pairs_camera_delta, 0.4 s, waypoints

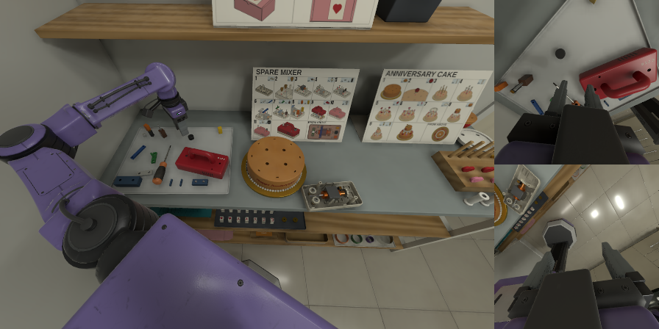R 424 132 212, 0 57 82, 86 42 -29, 94. L -259 -141 707, 0 57 82, 64 63 -44, 36. Base. Head 31 55. Camera 624, 0 -57 -82

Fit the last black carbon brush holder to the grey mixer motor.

R: position x=+0 y=+0 z=+0 | L: position x=-146 y=-38 z=+31 rotation rx=+0.4 ry=-17.2 rz=-24.3 | base forward=+0 left=+0 turn_left=+0.0 | head pan=-0.1 tilt=+0.0
